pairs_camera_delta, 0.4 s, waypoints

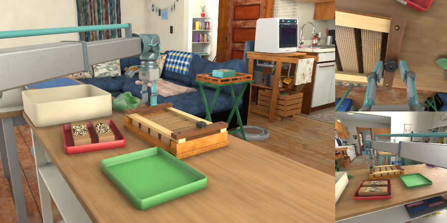R -73 -41 1177, 0 96 27, -69 -19 69, 40. Camera 1179, 0 -96 -27

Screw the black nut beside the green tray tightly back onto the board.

position x=+0 y=+0 z=+0 rotation rx=+0.0 ry=+27.7 rz=+7.8 grip=-13
